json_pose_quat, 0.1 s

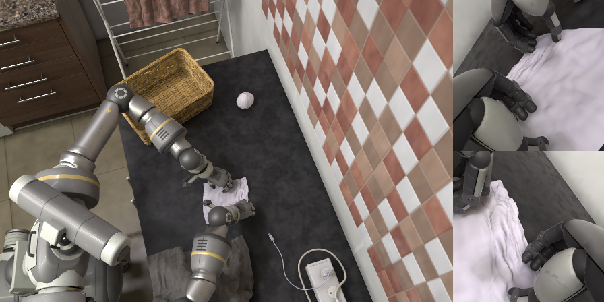R 770 128 12, 0 0 -100, 84 54 0, 29, tips 13 19 104, 18 60 105, 3 60 105, -11 60 102, -23 62 92. L 704 227 12, 0 0 -100, -93 38 0, 28, tips 12 -19 104, 18 -59 105, 3 -60 105, -10 -60 102, -23 -62 92. Camera 708 -334 1529, 2 42 -91, 99 -10 -2
{"right": {"position": [0.770, 0.128, 0.012], "rotation": [0.000, 0.477, 0.879, 0.000], "gripper": 0.029, "thumb": [0.013, 0.019, 0.104], "index": [0.018, 0.060, 0.105], "middle": [0.003, 0.060, 0.105], "ring": [-0.011, 0.060, 0.102], "little": [-0.023, 0.062, 0.092]}, "left": {"position": [0.704, 0.227, 0.012], "rotation": [0.001, -0.557, 0.830, 0.000], "gripper": 0.028, "thumb": [0.012, -0.019, 0.104], "index": [0.018, -0.059, 0.105], "middle": [0.003, -0.060, 0.105], "ring": [-0.010, -0.060, 0.102], "little": [-0.023, -0.062, 0.092]}}

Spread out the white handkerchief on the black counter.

{"right": {"position": [0.770, 0.127, 0.009], "rotation": [0.001, 0.478, 0.878, 0.000], "thumb": [0.013, 0.019, 0.105], "ring": [-0.011, 0.061, 0.102], "little": [-0.023, 0.063, 0.092]}, "left": {"position": [0.703, 0.227, 0.009], "rotation": [0.000, -0.558, 0.830, 0.001], "gripper": 0.029, "thumb": [0.012, -0.019, 0.105], "index": [0.018, -0.060, 0.105], "ring": [-0.010, -0.061, 0.102], "little": [-0.024, -0.062, 0.092]}}
